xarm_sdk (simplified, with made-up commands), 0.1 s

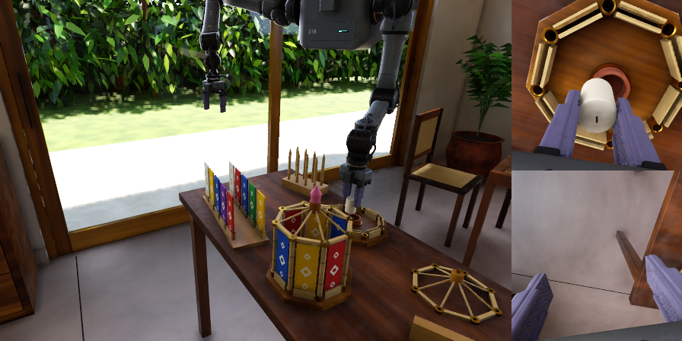R 311 -435 303, 0 0 -100, 0 100 0, 94. L 411 294 99, 0 -1 -100, 26 97 -1, 34. Base. Camera 1378 627 600, -74 -56 -38, -61 79 1
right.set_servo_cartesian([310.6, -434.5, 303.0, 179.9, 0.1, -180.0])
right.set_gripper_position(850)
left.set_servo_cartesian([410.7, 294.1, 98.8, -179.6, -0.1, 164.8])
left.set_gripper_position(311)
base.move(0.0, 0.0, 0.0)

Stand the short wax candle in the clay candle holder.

right.set_servo_cartesian([310.2, -435.0, 303.0, 180.0, 0.0, -180.0])
left.set_servo_cartesian([415.6, 310.9, 95.8, -179.9, -0.1, 164.8])
left.set_gripper_position(212)
